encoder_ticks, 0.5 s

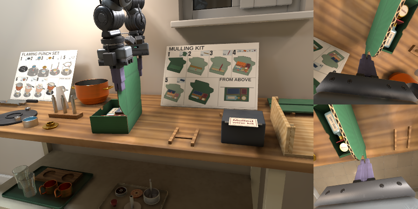R joints 56 34 -87 92 -69 -28 -96, 427 -140 176, 4 7 -100, 85 -53 0, 2. L joints 77 12 -119 63 -53 6 -140, 532 99 172, -2 -8 -100, -97 26 0, 2. Torso joints 788. Base. Camera 372 -870 336, 22 93 -30, 97 -25 -6
2691,2430,1057,3097,1268,1734,951,2,2930,2185,696,2767,1441,2119,460,2,788,0,0,2048

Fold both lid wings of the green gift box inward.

2647,2409,1103,3117,1225,1658,1309,3,2889,2241,787,2842,1404,2003,773,3,788,0,0,2048
